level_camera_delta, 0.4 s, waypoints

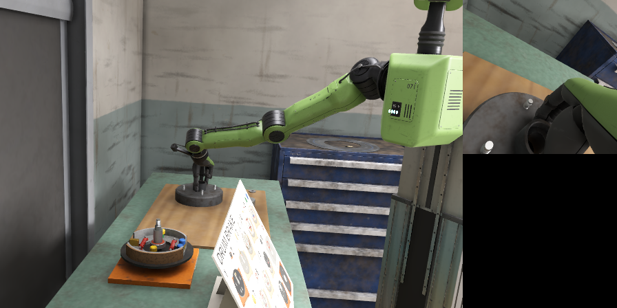R -87 497 1607, 0 100 1, 32 -1 95, 41, tips 15 8 125, 23 65 125, 6 65 125, -11 43 56. Base. Camera 1380, 1 22 97, 100 -6 0

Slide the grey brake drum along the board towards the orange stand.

R499501498500499500485t504543490i497481493m499482491r500500500 B500500500
